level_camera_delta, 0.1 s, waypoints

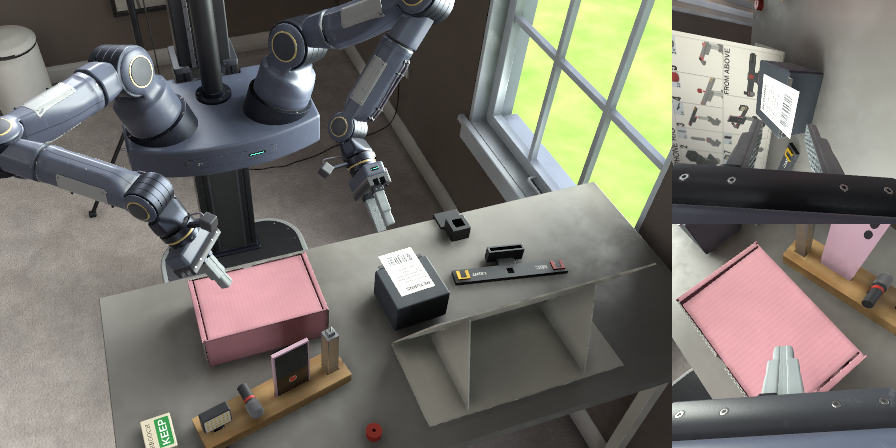R -208 1039 849, 52 84 -17, -29 -1 -96, 0. L 110 1056 1024, 35 53 -78, -25 85 46, 46. Base. Camera 1179, 1 72 69, 100 -1 0

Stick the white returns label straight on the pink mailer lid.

R489500483501485502501 L511525496499502498500 B500500500
